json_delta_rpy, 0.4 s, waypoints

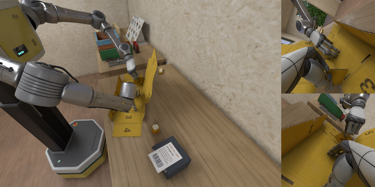R 646 -55 14, 11 5 -99, 2 100 5, 104, tips 9 -11 132, 25 108 136, 7 113 135, -11 113 131. L 669 114 70, 48 -11 -87, -2 99 -13, 0, tips 18 -38 122, 21 -51 122, 7 -49 68, -11 -46 60. Base. Camera 718 -643 614, -4 74 -67, 100 0 -6

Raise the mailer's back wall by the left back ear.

{"right": {"position": {"x": -3.1, "y": -1.1, "z": -18.9}, "rotation": {"roll": -0.9, "pitch": 0.4, "yaw": 0.6}, "grip": 0.87, "thumb": {"thumb_x": 1.0, "thumb_y": 5.5, "thumb_z": 1.2}, "index": {"index_x": 1.8, "index_y": -10.3, "index_z": 2.0}, "middle": {"middle_x": 0.6, "middle_y": -1.0, "middle_z": 0.2}, "ring": {"ring_x": 0.0, "ring_y": -0.1, "ring_z": 0.0}}, "left": {"position": {"x": -14.7, "y": -2.1, "z": -15.9}, "rotation": {"roll": -0.5, "pitch": 0.6, "yaw": -0.4}, "thumb": {"thumb_x": 2.0, "thumb_y": -24.0, "thumb_z": -10.9}, "index": {"index_x": 4.5, "index_y": 18.6, "index_z": -15.6}, "middle": {"middle_x": -0.1, "middle_y": 0.0, "middle_z": -0.1}, "ring": {"ring_x": 0.0, "ring_y": 0.5, "ring_z": 0.2}}, "base": {"forward": -0.1, "left": -0.2, "turn_left": 0.0}}
